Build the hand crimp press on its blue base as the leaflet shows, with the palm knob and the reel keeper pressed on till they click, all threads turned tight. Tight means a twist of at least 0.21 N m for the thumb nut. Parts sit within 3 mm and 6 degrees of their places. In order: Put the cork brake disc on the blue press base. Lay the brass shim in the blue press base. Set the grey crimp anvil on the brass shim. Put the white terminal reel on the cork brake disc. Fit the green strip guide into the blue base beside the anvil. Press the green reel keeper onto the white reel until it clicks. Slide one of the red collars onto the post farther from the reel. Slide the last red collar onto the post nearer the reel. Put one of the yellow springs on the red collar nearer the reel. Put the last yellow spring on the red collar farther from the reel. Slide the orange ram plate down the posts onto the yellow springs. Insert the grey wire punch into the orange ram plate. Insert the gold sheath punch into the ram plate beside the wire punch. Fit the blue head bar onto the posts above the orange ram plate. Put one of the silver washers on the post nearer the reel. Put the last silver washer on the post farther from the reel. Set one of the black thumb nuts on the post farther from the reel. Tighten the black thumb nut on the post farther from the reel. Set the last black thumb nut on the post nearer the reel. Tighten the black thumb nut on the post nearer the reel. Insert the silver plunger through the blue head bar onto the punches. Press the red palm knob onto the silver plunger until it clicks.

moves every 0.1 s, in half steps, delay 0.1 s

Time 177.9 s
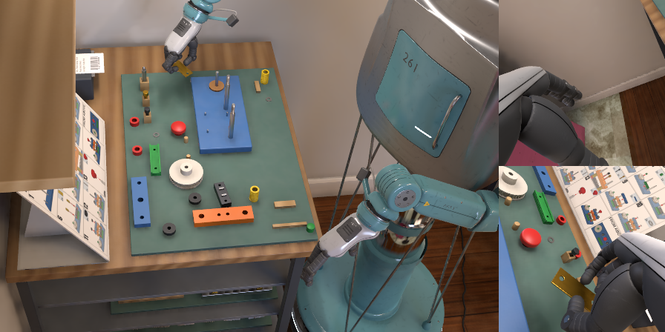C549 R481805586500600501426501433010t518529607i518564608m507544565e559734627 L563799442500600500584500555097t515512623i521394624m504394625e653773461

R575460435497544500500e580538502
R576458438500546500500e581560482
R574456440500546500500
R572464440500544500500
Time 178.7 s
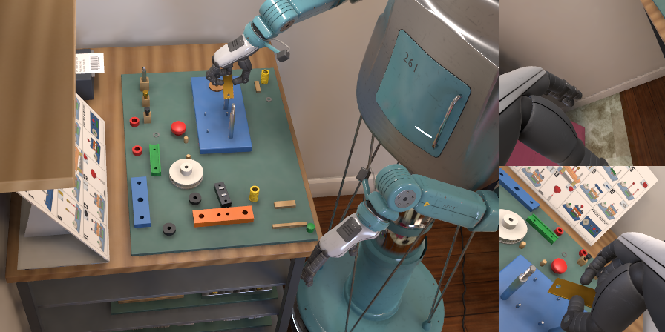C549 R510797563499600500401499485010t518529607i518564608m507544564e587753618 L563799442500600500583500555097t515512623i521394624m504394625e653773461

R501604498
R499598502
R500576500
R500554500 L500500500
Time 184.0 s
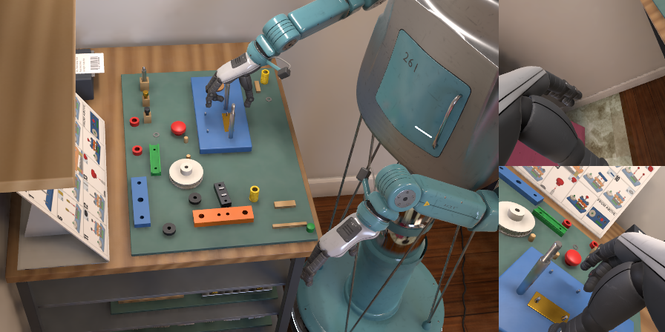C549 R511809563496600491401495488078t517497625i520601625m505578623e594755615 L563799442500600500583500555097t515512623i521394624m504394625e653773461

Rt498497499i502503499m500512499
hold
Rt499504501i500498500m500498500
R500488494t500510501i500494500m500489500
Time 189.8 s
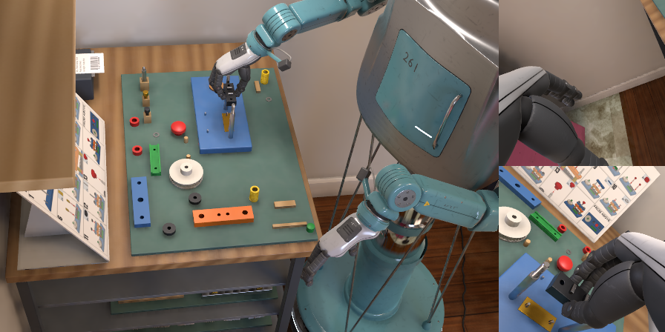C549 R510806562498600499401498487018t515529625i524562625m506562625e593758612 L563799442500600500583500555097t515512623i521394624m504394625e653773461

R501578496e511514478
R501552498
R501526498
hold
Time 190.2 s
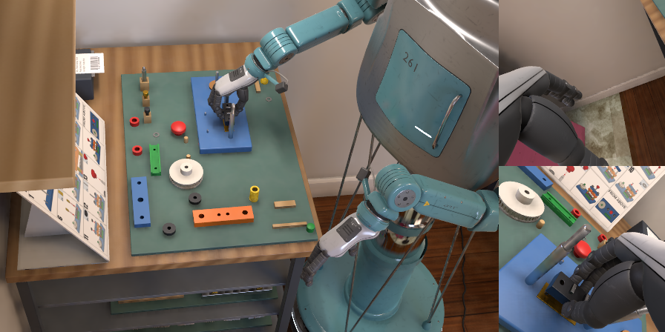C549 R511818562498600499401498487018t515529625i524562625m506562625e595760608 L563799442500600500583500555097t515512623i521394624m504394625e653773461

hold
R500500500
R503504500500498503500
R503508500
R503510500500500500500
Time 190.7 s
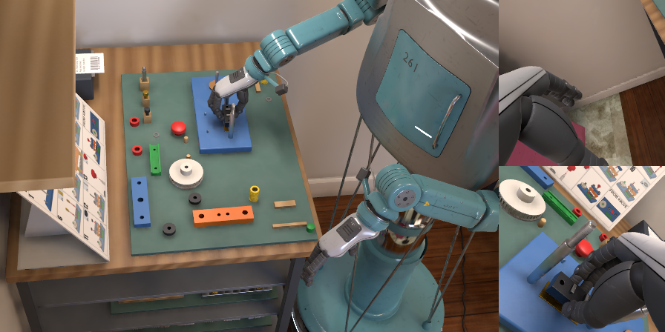C549 R511818562497600499401497486018t515529625i524562625m506562625e595760608 L563799442500600500583500555097t515512623i521394624m504394625e653773461

R500514500t502525492
R500516500
hold
R500502500
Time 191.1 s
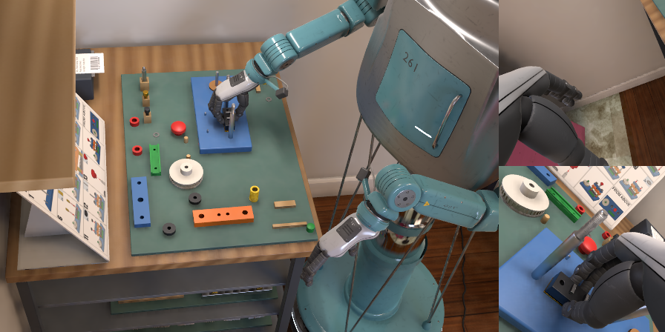C549 R511822562497600499401497486018t514529625i524562625m506562625e596761607 L563799442500600500583500555097t515512623i521394624m504394625e653773461

hold
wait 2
Rt501513497i499493498m500494498
Rt501500500i500499500m500499500
Rt500499500i500501500m500501500
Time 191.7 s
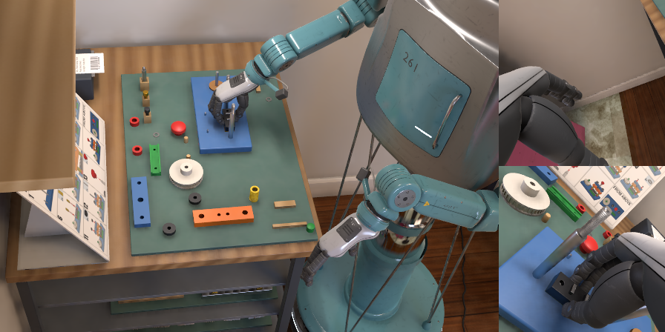C549 R511822562497600499401497486019t514528625i524562625m506562625e596761607 L563799442500600500583500555097t515512623i521394624m504394625e653773461

R500500500t500499500i500502500m500502500
Rt500499500i500502500m500502500
Rt500498500i500503500m500503500
Rt500493499i500508500m500508500
Rt500490499i500512500m500512500
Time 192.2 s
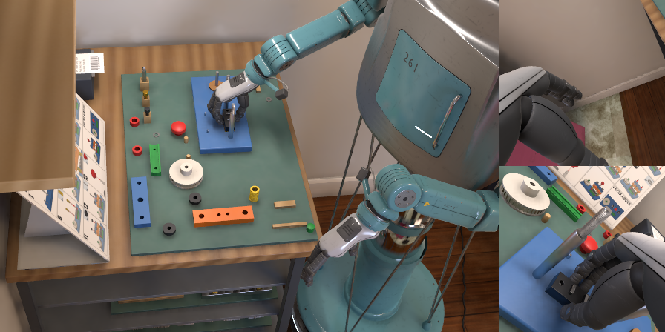C549 R511822562497600499401497486025t514525625i524565626m506565625e596761607 L563799442500600500583500555097t515512623i521394624m504394625e653773461

Rt501492499
hold
Rt501499500
hold
R500486500
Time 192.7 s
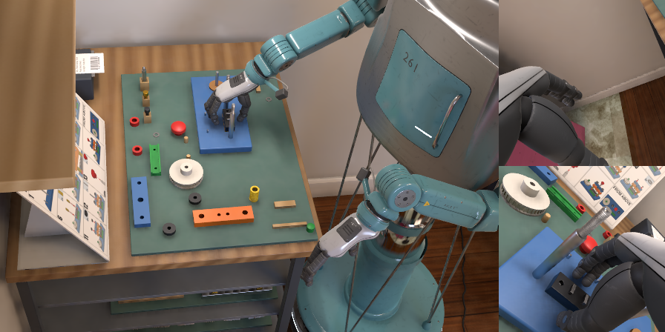C549 R511822562497600499401497486045t515516624i524576626m506577626e596761607 L563799442500600500583500555097t515512623i521394624m504394625e653773461

R500460500
R500430500
R500406500
R500392500
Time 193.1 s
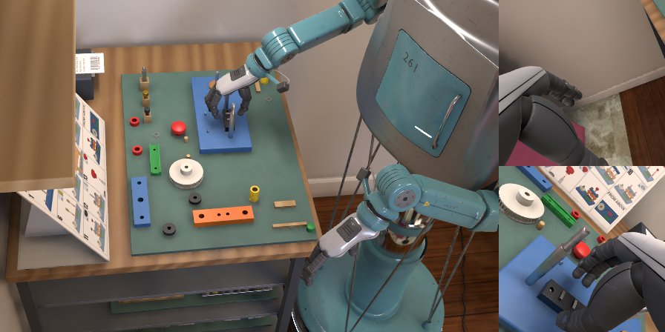C549 R511811562496600499401496486045t515516624i524576626m506577626e595759610 L563799442500600500583500555097t515512623i521394624m504394625e653773461

R500388500
R490404484500502500500
R475432455500504500500e428520476
R460472430501508498500e416534447
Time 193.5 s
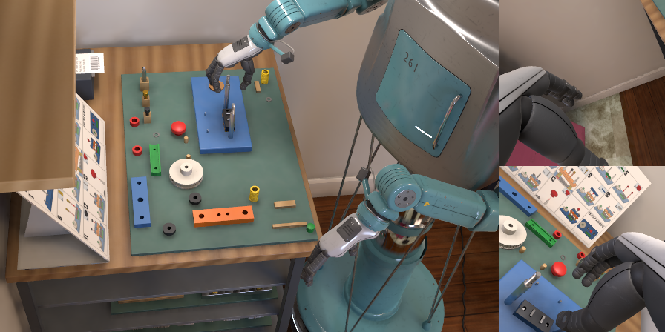C549 R510792561496600499401496487045t515516624i524576626m506577626e590757613 L563799442500600500583500555097t515512623i521394624m504394625e653773461

R450514416501508498500e425540424
R447540411500510500500e440540410
R448548409499510502500
R450548408499508502500
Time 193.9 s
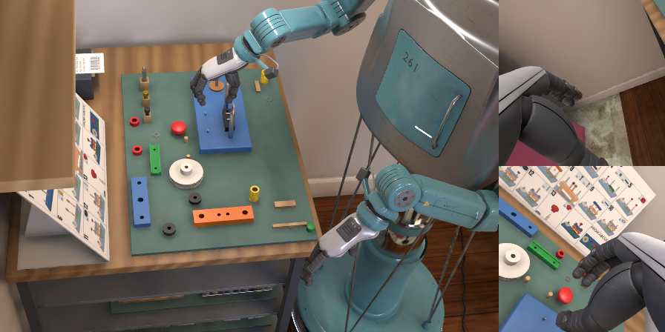C549 R500793542497600500400497494045t515516624i524576626m506577626e572767593 L563799442500600500583500555097t515512623i521394624m504394625e653773461

R448548406500508500500
R455558420500508500500
R467576440499506502500
R482584466
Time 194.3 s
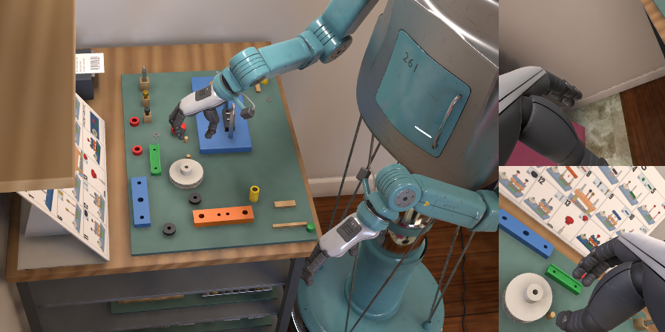C549 R490803526497600501400497499045t515516624i524576626m506577626e566769579 L563799442500600500583500555097t515512623i521394624m504394625e653773461

R493574486
R500550497
R502524501
R502508501
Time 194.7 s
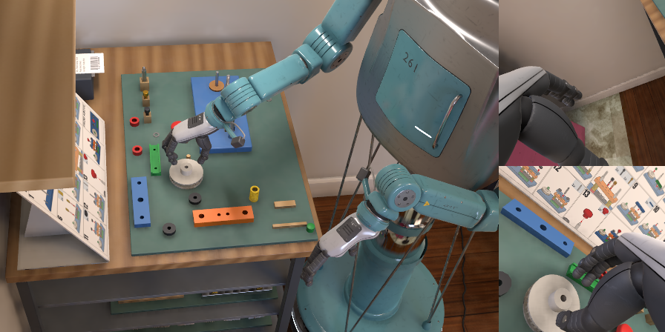C549 R488817521497600500400497500045t515516624i524576626m506577626e566770573 L563799442500600500583500555097t515512623i521394624m504394625e653773461

hold
hold
R497512497t500504500i500496500m500497500
R493522496500502500500t500506500i500494500m500495500
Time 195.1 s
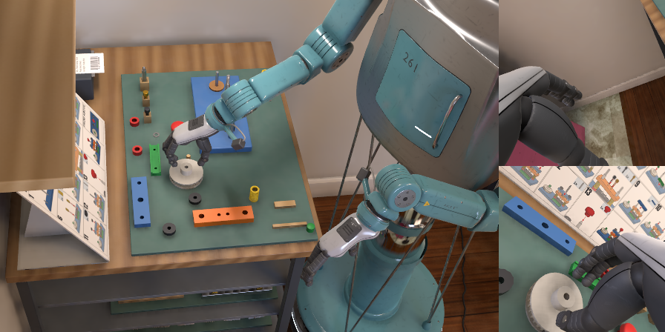C549 R488818522496600500400496500045t515516624i524576626m506577626e567770574 L563799442500600500583500555097t515512623i521394624m504394625e653773461

R493526496m500495500
R497524497t500505500i500494500m500495500
R500516500t500504500i500494500m500494500
Rt500504500i500494500
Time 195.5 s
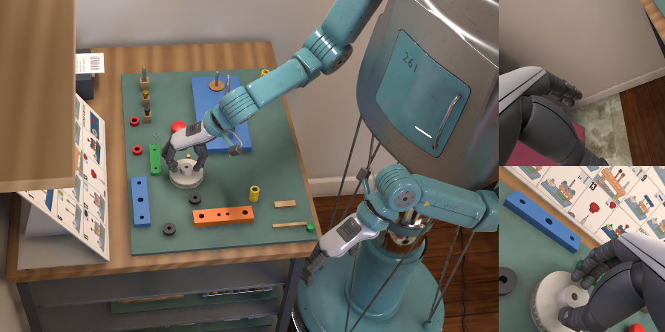C549 R487823521497600500400497501034t516522624i524570626m506571626e566770572 L563799442500600500583500555097t515512623i521394624m504394625e653773461

Rt500504500i500494500m500494500
Rt499505500i500494500m500494500
Rt499505500i500494500m500494500
Rt499500500m500494500
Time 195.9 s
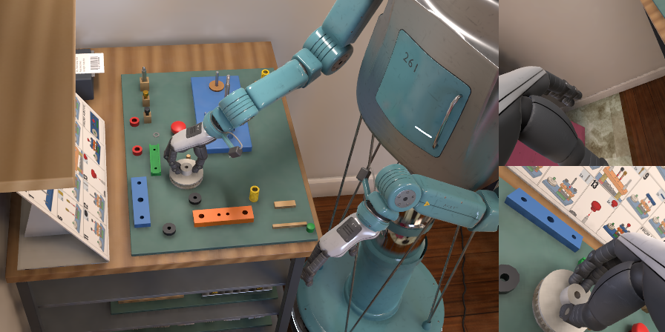C549 R487823521497600500400497501024t516525625i524563626m506565626e566770572 L563799442500600500583500555097t515512623i521394624m504394625e653773461

Rt500504499i499497499m500498499
Rt501509498i499496498m500497498
Rt501515496i498494498m500495497
R500486500t501515496i499493498
R500460500t501515496m500493497
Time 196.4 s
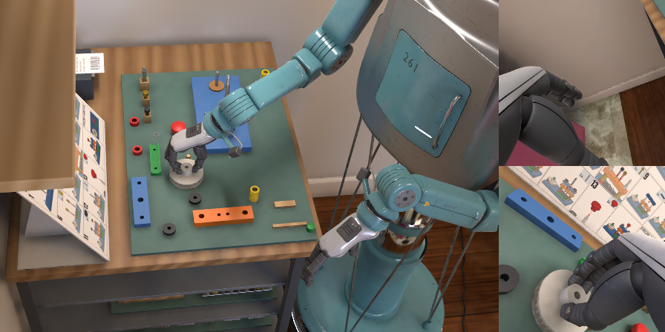C549 R487823521497600500400497501020t515527625i524561626m506562625e566770572 L563799442500600500583500555097t515512623i521394624m504394625e653773461

R499428502i499492497e488496514
R500404503
R503398521
R511408552
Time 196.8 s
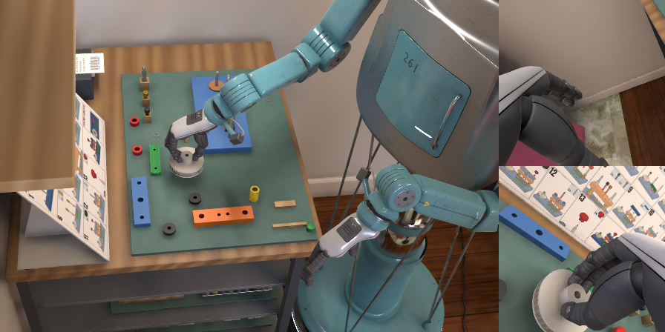C549 R487810521496600500400496501019t515527624i525561625m507562625e565770574 L563799442500600500583500555097t515512623i521394624m504394625e653773461

R517430582
R521450599
R522462607
R523464609
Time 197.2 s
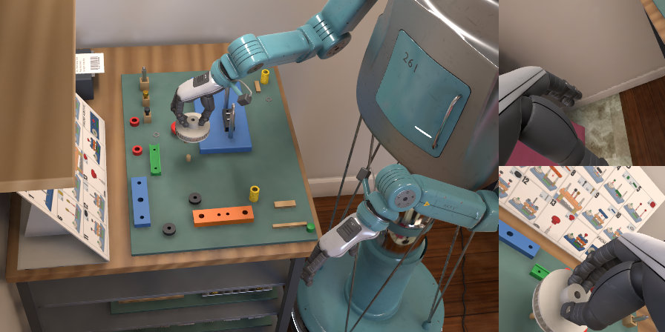C549 R490795536496600499400496501019t515527624i525561625m507562625e567768586 L563799442500600500584500555097t515512623i521394624m504394625e653773461

R523464609
R523466609e540464586
R522466607
R522464607
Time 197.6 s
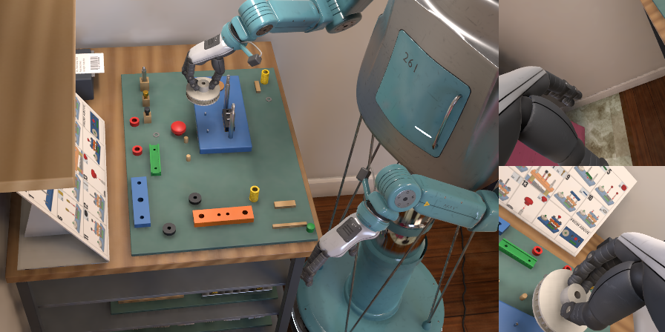C549 R495788559496600499400496501019t515527624i525561625m507562625e575762604 L563799442500600500584500555097t515512623i521394624m504394625e653773461

R523466609
R523468609
R521488599
R518526584
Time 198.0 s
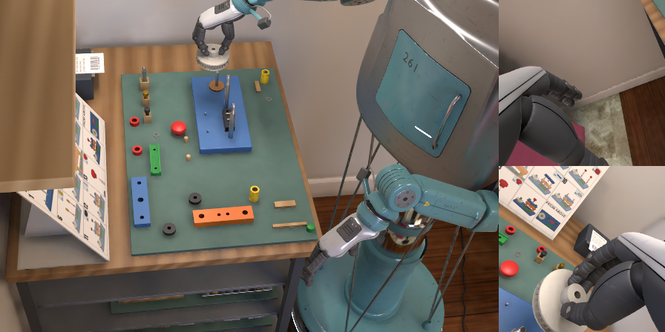C549 R500781582496600499400496501019t515527624i525561625m507562625e586754617 L563799442500600500584500555097t515512623i521394624m504394625e653773461

R512566557
R505594528
R502596507
R500578500
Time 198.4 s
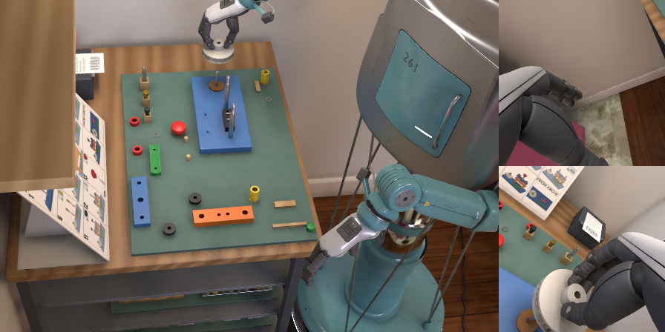C549 R502792595497600499400497501019t515527624i525561625m507562625e597752618 L563799442500600500583500555097t515512623i521394624m504394625e653773461

R501548498
R501520498
hold
hold
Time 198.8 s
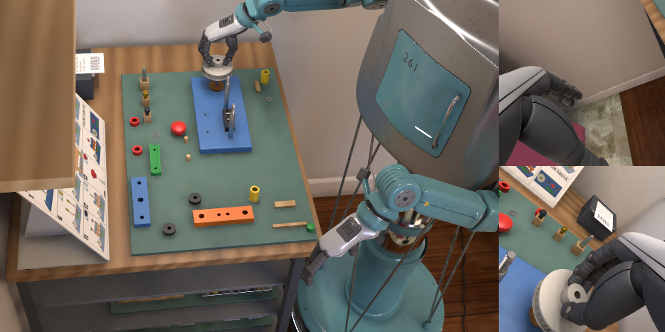C549 R502804594496600500400496501019t515527624i525561625m507562625e598755614 L563799442500600500583500555097t515512623i521394624m504394625e653773461

R500502500
R500506500502500501500
R500508500
R500510500
R500516500
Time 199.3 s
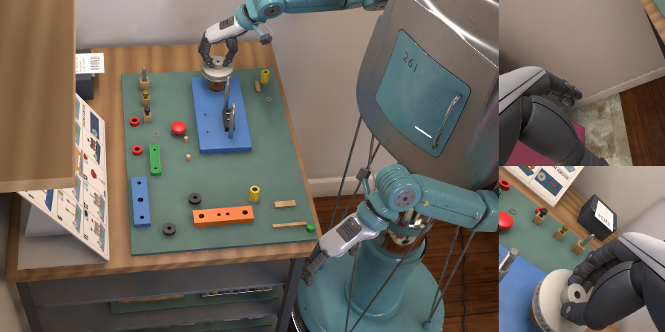C549 R502805595496600500400496501019t515527624i525561625m507562625e599756614 L563799442500600500583500555097t515512623i521394624m504394625e653773461

R500526500t502514496i498493498
R500538500
R498546499
R498540499
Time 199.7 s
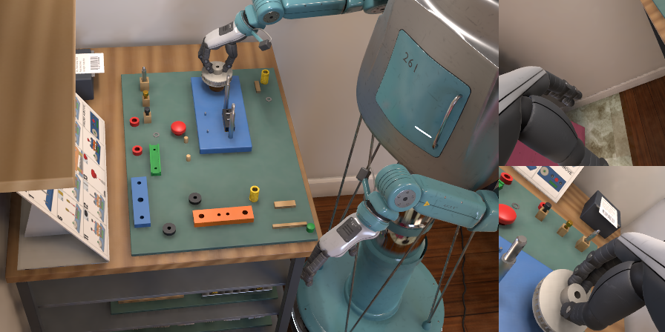C549 R502810595496600500400496501020t516527624i524561626m507562625e599757612 L563799442500600500583500555097t515512623i521394624m504394625e653773461

R500526500
R500512500
hold
hold
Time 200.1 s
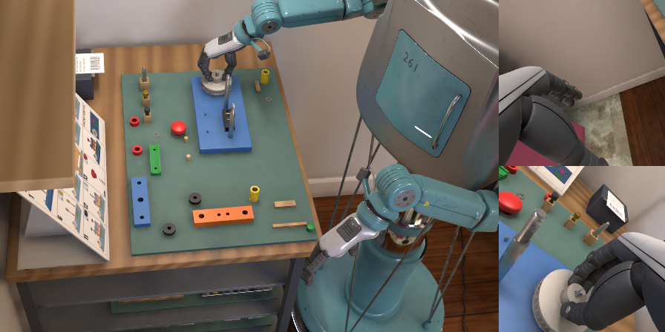C549 R502817594496600500400496501020t516527624i524561626m507562625e598758610 L563799442500600500583500555097t515512623i521394624m504394625e653773461

hold
R500500500t501507499i499496499m500497499
Rt500501500i500499500m500499500
Rt500499500i500501500m500501500
Rt500499500i500502500m500502500
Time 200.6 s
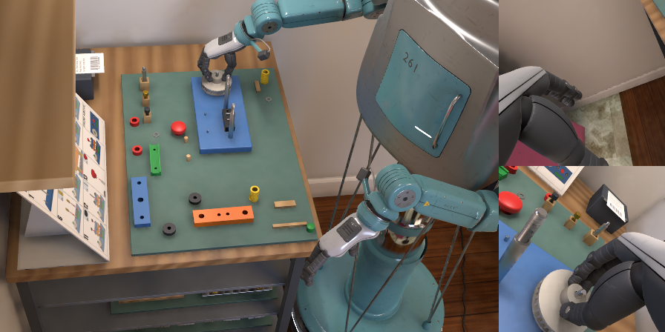C549 R502817594496600500400496501021t516526625i524562626m507563626e598758610 L563799442500600500583500555097t515512623i521394624m504394625e653773461

Rt500498500i500502500m500503500
Rt500497500i500503500m500503500
Rt500491500i500511500m500509500
Rt500489500i500513500m500511500
Rt499491500
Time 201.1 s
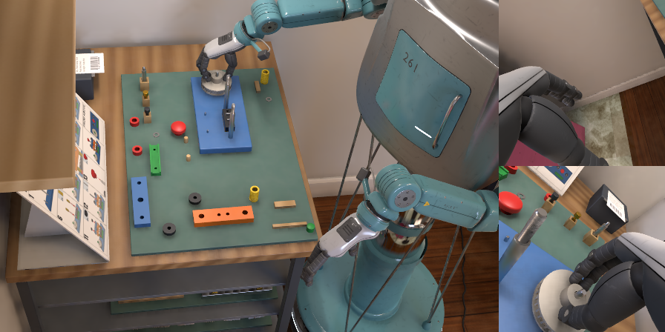C549 R502817594496600500400496501034t516521625i524569626m507569626e598758610 L563799442500600500583500555097t515512623i521394624m504394625e653773461

Rt499493500
Rt499496499
hold
R500488500t500499500
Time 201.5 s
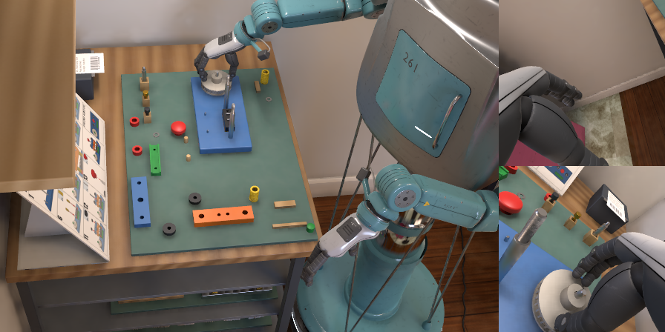C549 R502817594496600500400496501049t515512624i524577626m507576626e598758610 L563799442500600500583500555097t515512623i521394624m504394625e653773461

R500466500t500503500
R500438500t500505501
R498416499t500505500
R490418481500498500500
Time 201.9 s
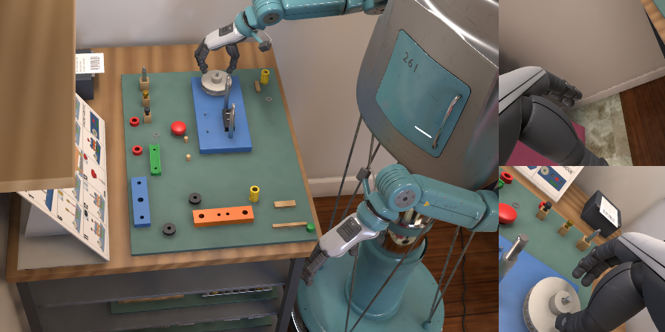C549 R502805594496600500400496501046t515516624i524577626m507576626e599756613 L563799442500600500583500555097t515512623i521394624m504394625e653773461

R475440455500496497500
R462474431500494497500
R453508419500494500500
R454530414500494500500
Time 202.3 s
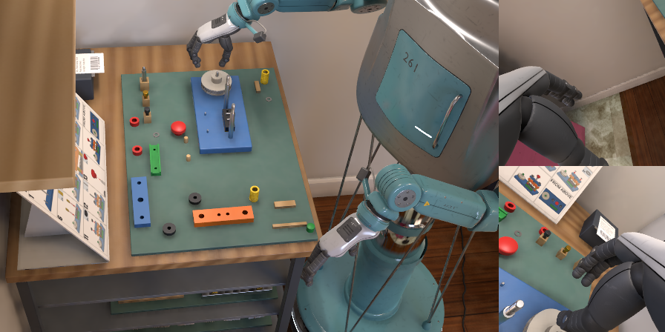C549 R495798582497600500400497498045t515517624i524577626m507576626e588759611 L563799442500600500583500555097t515512623i521394624m504394625e653773461

R453534413500494500500
R453536413500494500500
R453536413499494502500
R453536413499494502500
